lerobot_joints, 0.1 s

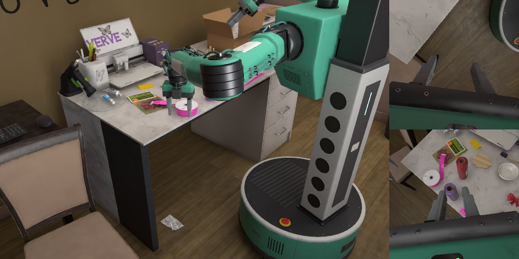R joints 101 15 -75 125 -107 71 56, 406 141 1015, 35 62 -70, 87 -50 -1, 28. L joints 77 120 -89 137 86 -78 -27, 244 518 774, 0 0 -100, -70 -71 0, 62. Torso joints 461. Camera -682 1090 1385, 69 -48 -54, -58 -82 -1
{"right_j1.pos": 100.9, "right_j2.pos": 14.9, "right_j3.pos": -74.6, "right_j4.pos": 124.6, "right_j5.pos": -107.4, "right_j6.pos": 70.7, "right_j7.pos": 56.2, "right_grip.pos": 25, "left_j1.pos": 77.0, "left_j2.pos": 120.0, "left_j3.pos": -89.4, "left_j4.pos": 137.2, "left_j5.pos": 86.4, "left_j6.pos": -78.2, "left_j7.pos": -27.1, "left_grip.pos": 56, "t1.pos": 460.8}

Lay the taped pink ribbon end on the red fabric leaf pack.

{"right_j1.pos": 100.6, "right_j2.pos": 14.9, "right_j3.pos": -74.9, "right_j4.pos": 124.8, "right_j5.pos": -107.9, "right_j6.pos": 70.6, "right_j7.pos": 56.4, "right_grip.pos": 25, "left_j1.pos": 76.6, "left_j2.pos": 124.0, "left_j3.pos": -95.7, "left_j4.pos": 139.5, "left_j5.pos": 81.9, "left_j6.pos": -73.6, "left_j7.pos": -28.4, "left_grip.pos": 25, "t1.pos": 464.0}
